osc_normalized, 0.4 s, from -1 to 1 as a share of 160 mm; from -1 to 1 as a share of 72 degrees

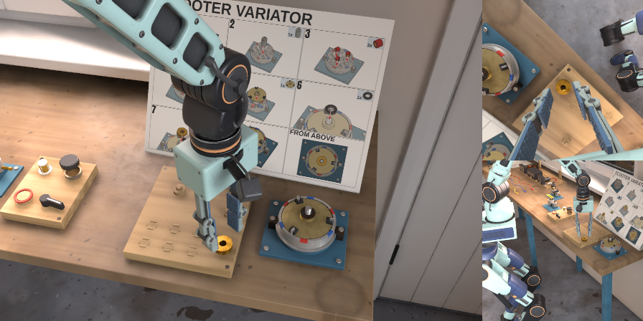R 434 -118 833, 1 0 -100, -98 19 -1, 40. Camera 86 -389 1415, 59 40 -71, 55 -84 -1

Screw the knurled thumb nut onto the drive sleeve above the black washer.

[-0.006, -0.001, -0.136, 0.000, 0.000, 0.000, 0.42]
